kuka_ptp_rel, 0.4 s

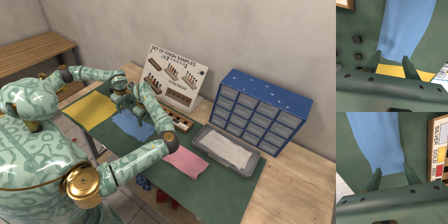R joints 101 23 -84 90 -129 118 118, 520 -84 79, 0 0 -100, 100 -1 0, 55. L joints 102 22 -86 90 -127 116 120, 516 73 78, 0 0 -100, -100 1 0, 55. Torso joints 273. Base. Camera 14 -582 884, 57 39 -72, 61 -79 5

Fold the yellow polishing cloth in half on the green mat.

L: PTP_REL {A1 0.04, A2 -0.16, A3 0.02, A4 -0.05, A5 0.01, A6 0.05, A7 0.08}
